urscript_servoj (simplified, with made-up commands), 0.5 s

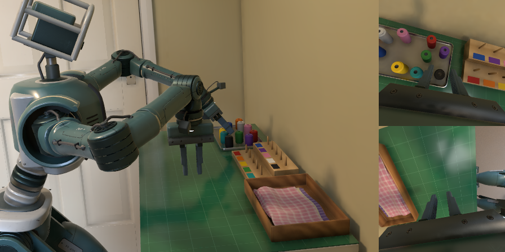R joints 101 63 -84 119 -78 101 -32, 380 -260 133, 0 0 -100, -100 1 0, 24. L joints 115 58 -123 106 67 -51 -122, 570 302 75, 61 0 -79, 1 -100 1, 40. Torso joints 252. Base. Camera 262 -1543 582, 9 96 -25, 99 -11 -6
right: servoj([1.7668, 1.1037, -1.4746, 2.0747, -1.3565, 1.7617, -0.5632])
right: rq_move(199)
left: servoj([2.0048, 1.0205, -2.1497, 1.8491, 1.1687, -0.8828, -2.1238])
left: rq_move(162)
set_torso([0.252])
set_base([0.000, 0.000, 0.0000])

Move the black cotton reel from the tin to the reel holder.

left: servoj([1.9581, 1.0227, -2.1593, 1.8451, 1.1142, -0.8483, -2.0917])
